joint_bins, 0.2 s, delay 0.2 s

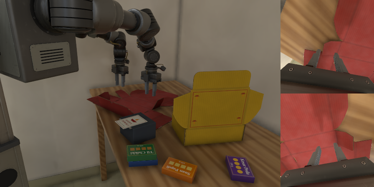R joints 86 -4 -126 42 -62 23 -32, 641 -103 81, -2 0 -100, -9 -100 0, 42. L joints 85 -3 -128 34 -63 28 -50, 661 151 81, -2 1 -100, -9 -100 0, 44. Torso joints 791. Base. Camera -267 -739 475, 74 58 -34, 62 -79 0

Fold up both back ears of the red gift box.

127 126 126 124 129 131 127 69 126 124 120 120 130 136 128 69 128 128 128 128
